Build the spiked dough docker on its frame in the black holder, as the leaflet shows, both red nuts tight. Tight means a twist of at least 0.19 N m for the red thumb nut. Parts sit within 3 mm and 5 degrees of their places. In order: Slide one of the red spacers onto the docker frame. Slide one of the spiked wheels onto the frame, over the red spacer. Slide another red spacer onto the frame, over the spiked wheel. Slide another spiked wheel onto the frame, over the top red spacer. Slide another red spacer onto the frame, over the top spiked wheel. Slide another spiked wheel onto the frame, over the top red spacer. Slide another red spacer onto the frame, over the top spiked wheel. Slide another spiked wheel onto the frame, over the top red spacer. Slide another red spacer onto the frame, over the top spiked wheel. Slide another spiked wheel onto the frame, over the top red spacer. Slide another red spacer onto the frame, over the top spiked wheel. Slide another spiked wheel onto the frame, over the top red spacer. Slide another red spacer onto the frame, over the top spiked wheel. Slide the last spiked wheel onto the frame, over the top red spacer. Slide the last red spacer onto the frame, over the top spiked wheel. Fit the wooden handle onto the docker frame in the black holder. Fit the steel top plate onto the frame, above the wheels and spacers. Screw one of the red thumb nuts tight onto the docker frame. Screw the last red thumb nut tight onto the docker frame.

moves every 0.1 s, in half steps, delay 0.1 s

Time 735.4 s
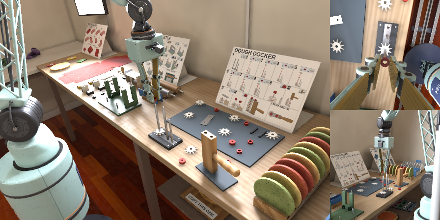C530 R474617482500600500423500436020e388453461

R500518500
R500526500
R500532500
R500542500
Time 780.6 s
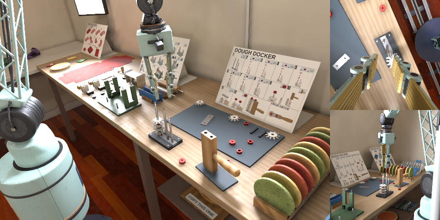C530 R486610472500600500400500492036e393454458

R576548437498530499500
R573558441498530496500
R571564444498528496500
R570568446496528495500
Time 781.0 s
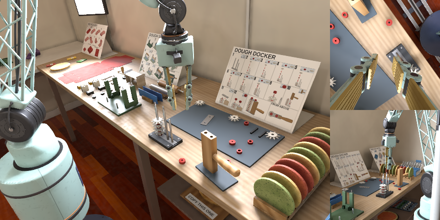C530 R502619459498600501401498514036e412461454

R567570446496528495500
R564570447498530496500
R564572447498530496500
R565574450498530496500
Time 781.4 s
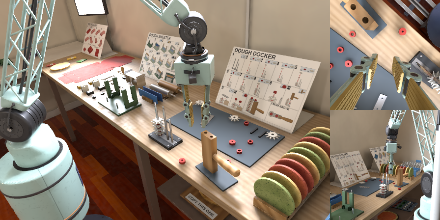C530 R517633448498600501406498535036e430470449

R562572450496528495500
R562570450496528495500
R558566452498526496500
R547552462498518496500
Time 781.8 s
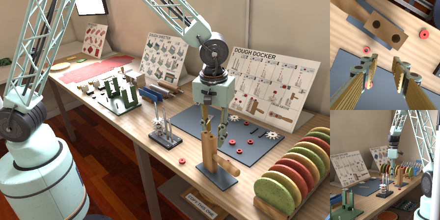C530 R530648437498600501416498554036e447481444

R536536471499510494500
R523520480499506494500
R513512487498502496500
R508506496
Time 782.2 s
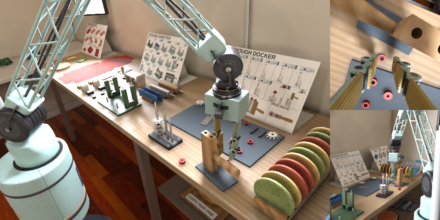C530 R538656430499600501421498562036e455489439

hold
hold
hold
R500516500
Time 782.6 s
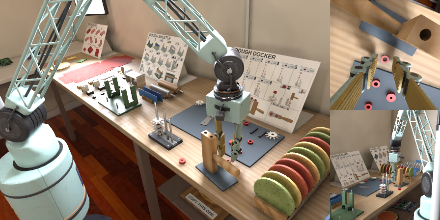C530 R539657429500600500421500562036e456489439

R500532500
R500534500
R500522500
R500510500
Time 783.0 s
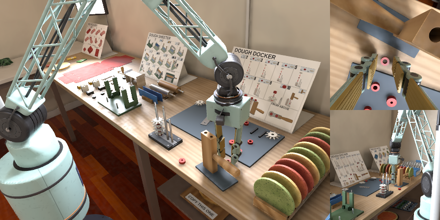C530 R539662429500600500421500562036e458491439

hold
R500500500
R500500500500500500476
R500502500
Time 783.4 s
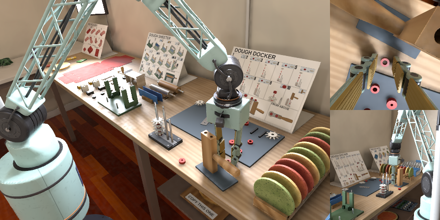C530 R539663429500600500421500562036e459492439

hold
hold
hold
hold
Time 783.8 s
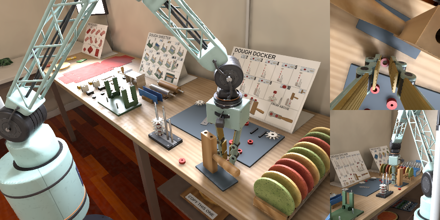C530 R539663429500600500421500562020e459492439

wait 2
R496478502500498500500
R490454508500494500490
R475428519500488500500
R463420530500482500500
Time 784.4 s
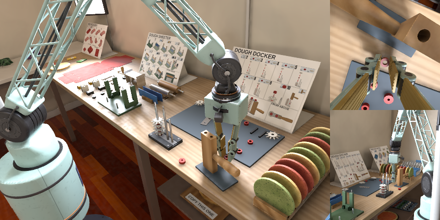C530 R537657430501600500419500559020e456489439

R449416540499480502500
R441420545501478503500
R436428549501478506500
R434432552501478506500
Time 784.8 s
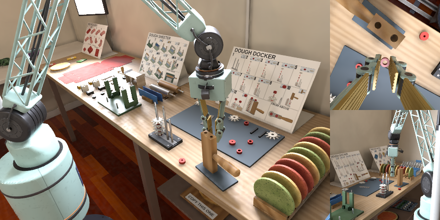C530 R526639439502600499411502546020e440476445

R432438555501478506500
R429442556502478504500
R426446556502478504500
R425448558502478504500
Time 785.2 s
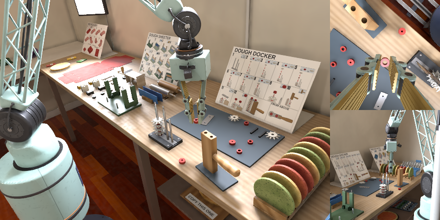C530 R512626451502600499405503531020e423466451

R423452561501478506500
R420458562501478506500
R419464564501478506500
R419472564504478505500
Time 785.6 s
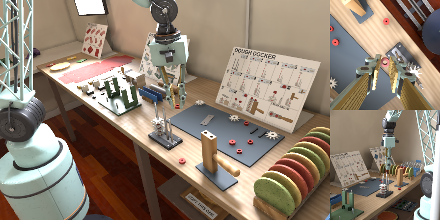C530 R495616464502600498401503515020e404458457

R419484564504478505500
R424496560504480505500
R439508548504486505500
R458516534504492505500
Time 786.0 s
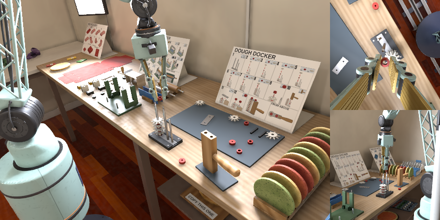C530 R479613478502600499400502500020e389453460

R477518520504496505500
R486514510502498504500
R495508504
hold
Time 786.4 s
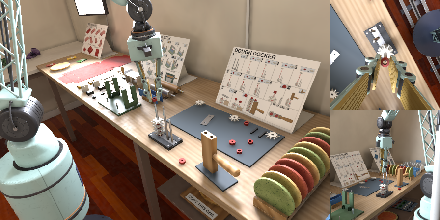C530 R474616481500600500400500497020e388453461

hold
hold
R500510500
R499522502
R499532502
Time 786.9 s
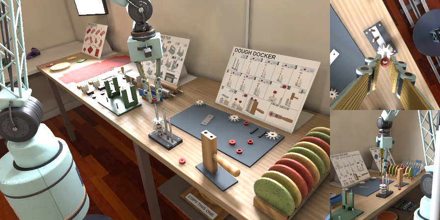C530 R474617481500600500400500497020e389453461

R500538500
R500554500
R500568500
R500570500
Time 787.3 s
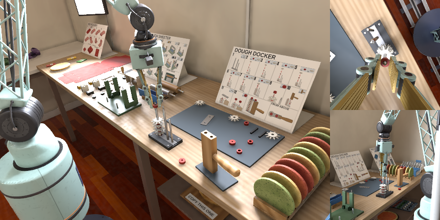C530 R474626482499600500400499497020e396455463

R500560500499500497500
R498542499
R498524499499500497514
R500510500
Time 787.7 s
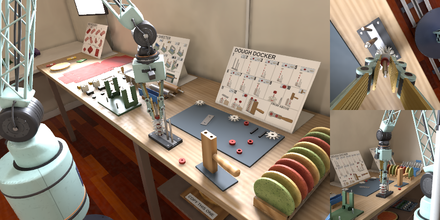C530 R474639482500600500400500497020e406459466

hold
R500500500
hold
hold
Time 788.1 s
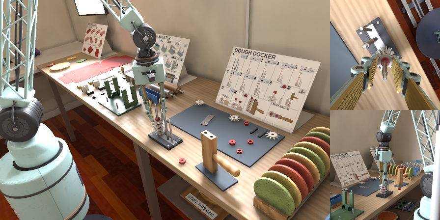C530 R474640482501600500400501497034e407459466

hold
R500478500
R502452501500500500536
R503422507500498500500
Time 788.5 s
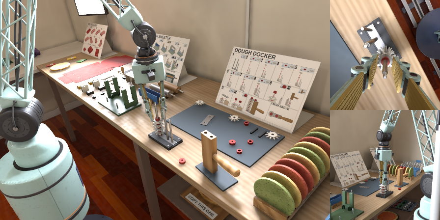C530 R474637482501600500400501497034e405459466

R510410514
R521408526501498503500
R536420543501496503500
R551448563
